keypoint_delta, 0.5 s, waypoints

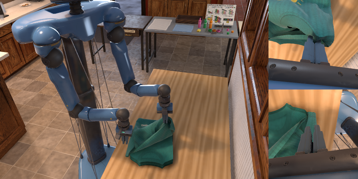R -101 1057 925, 0 100 0, -99 -1 15, 9. L 154 984 1024, 6 100 -8, 99 -7 -15, 5. Base. Camera 2034, -3 58 81, 100 4 0

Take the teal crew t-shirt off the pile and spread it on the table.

R535595518493501500510501497 L500500500505499499496500501 B500500500
